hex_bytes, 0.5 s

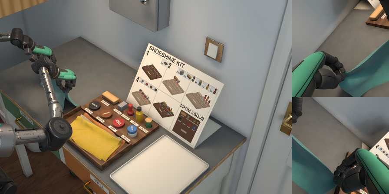R -350 1064 1310, 0 100 1, 70 -1 72, 0, tips 16 34 124, 22 47 124, 5 43 123, -10 43 56, -22 42 51. L -469 1061 1467, -1 100 -1, -88 -1 -47, 0, tips 16 -49 122, 23 -62 124, 7 -60 124, -10 -43 56, -22 -42 51. Base. Camera 1172, 0 65 76, 100 -1 0

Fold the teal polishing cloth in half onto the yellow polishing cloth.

7CF7F053F800800800FFF80080080080080080080080080080080080080080080085A80E539800800800FFF800800800800800800800800800800800800800800800800800800
